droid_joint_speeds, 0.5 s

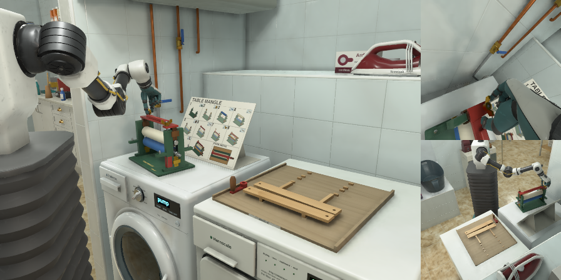R joints 55 7 57 -6 -76 16, 686 -327 1074, 1 0 -100, 94 -35 1, 25, tips 15 19 124, 15 75 126, 7 43 73, -10 41 64, -22 40 58. Torso joints 443. Base. Camera -779 -429 1306, 96 -12 -26, -13 -99 -2

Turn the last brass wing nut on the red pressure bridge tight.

[-0.23, 0.02, 0.50, 0.03, -0.27, -0.01, 0.75, 0.000, 0.000, 0.000, 0.000, 0.000, 0.000, 0.000, 0.000, 0.000, 0.000, -0.002, 0.002, 0.002, 0.000, 0.002, 0.000, 0.000, 0.000, 0.000]
